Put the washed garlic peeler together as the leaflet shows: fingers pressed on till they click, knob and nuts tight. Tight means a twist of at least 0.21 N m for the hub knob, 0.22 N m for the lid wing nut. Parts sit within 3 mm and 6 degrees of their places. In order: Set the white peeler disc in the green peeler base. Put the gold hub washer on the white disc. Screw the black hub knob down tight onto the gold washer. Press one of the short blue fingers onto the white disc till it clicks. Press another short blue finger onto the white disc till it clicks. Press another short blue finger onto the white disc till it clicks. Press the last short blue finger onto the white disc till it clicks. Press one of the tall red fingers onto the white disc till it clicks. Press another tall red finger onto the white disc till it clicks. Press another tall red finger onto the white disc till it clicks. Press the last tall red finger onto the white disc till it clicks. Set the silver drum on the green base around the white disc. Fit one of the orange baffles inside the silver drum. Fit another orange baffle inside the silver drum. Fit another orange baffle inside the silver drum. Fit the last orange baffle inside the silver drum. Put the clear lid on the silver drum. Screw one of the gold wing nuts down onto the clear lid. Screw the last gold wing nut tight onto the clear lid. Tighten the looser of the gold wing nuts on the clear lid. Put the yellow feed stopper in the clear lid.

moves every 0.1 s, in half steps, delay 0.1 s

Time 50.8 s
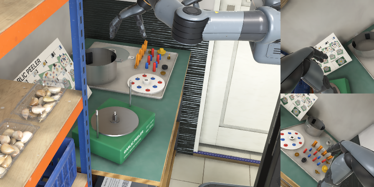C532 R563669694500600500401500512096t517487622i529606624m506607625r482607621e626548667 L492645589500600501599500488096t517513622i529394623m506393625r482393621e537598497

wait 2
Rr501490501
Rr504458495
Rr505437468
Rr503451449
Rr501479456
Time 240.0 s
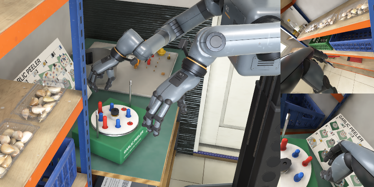C532 R466692570493600501402493481024t517526624i525567624m506567624r487540567e544663648 L520640447500600501581500559096t517513622i529394623m506393625r482393621e629579451

R502498619498538498500e541498554
R509502619500538498500e544498553
R513504618500538498500e546496549
R517504618500538498500e549494546
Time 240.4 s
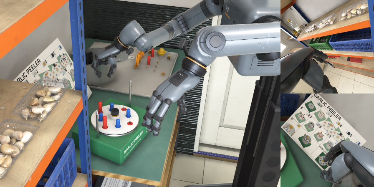C532 R468692596495600502401495510024t517526624i525567624m506567624r487540567e554662661 L520640447500600501581500559096t517513622i529394623m506393625r482393621e629579451

R521504617500538498500e552492544
R527506617500538498500e554492543
R532508614500536498500e558490542
R537510611500536498500
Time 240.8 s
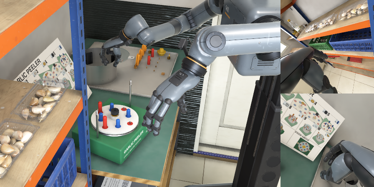C532 R473693619496600502406496535024t517526624i525567624m506567624r487540567e563661668 L520640447500600501581500559096t517513622i529394623m506393625r482393621e629579451

R543512610498536498500
R548516609498534498500
R552516606500532498500
R555518604500532498500e572480524
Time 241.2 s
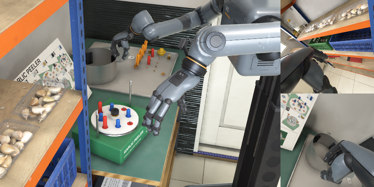C532 R482696643498600501418498558024t517526624i525567624m506567624r487540567e579659676 L520640447500600501581500559096t517513622i529394623m506393625r482393621e629579451

R558520601500532498500e571480520
R560524597500532498500e573484512
R563528596500530500500e573488504
R565530596500530500500e572488500
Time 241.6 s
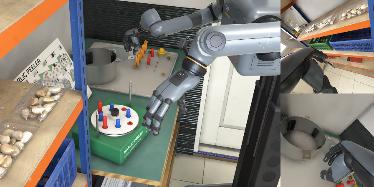C532 R495700665499600501434499576024t517526624i525567624m506567624r487540567e595655680 L520640447500600501581500559096t517513622i529394623m506393625r482393621e629579451

R565530594498530500500
R566530590498528498500
R564530588500528498500
R551530573500522500500
